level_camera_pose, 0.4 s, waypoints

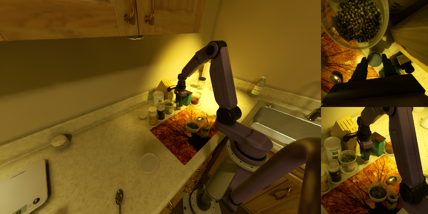R 145 478 695, 0 100 1, -38 -1 93, 42. Camera 532, 0 59 81, 100 0 0
R536619424500600501462499593042

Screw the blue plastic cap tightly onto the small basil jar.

R536620424499600501466499594033
